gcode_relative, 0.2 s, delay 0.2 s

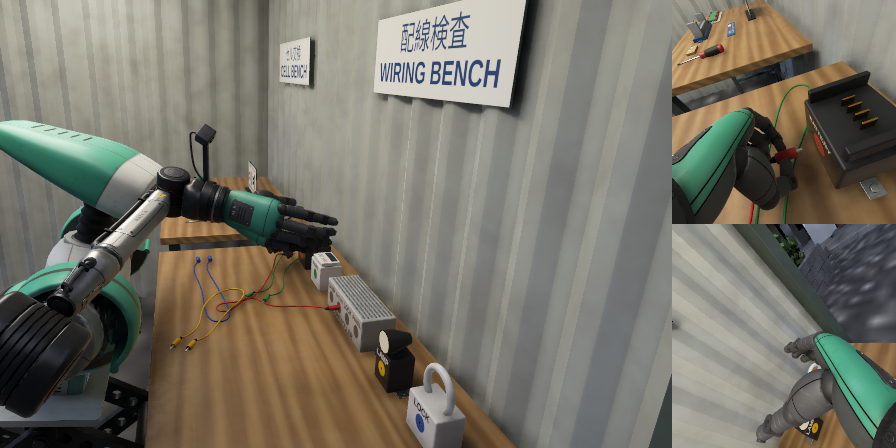R 444 -236 406, 92 34 -21, 33 -94 -8, 96, tips 15 -12 123, 21 106 124, 4 106 125, -13 107 122, -28 104 102. L 580 488 34, 41 1 -91, 4 -100 0, 2, tips 18 -34 106, 18 -58 108, 6 -45 62, -10 -43 56, -22 -42 51. Base. Camera 240 -956 625, 32 90 -30, 95 -32 5

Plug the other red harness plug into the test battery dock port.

T2 G91 G1 X0.7 Y-0.1 Z-0.3 A0.0 B0.0 C0.0 S0.0
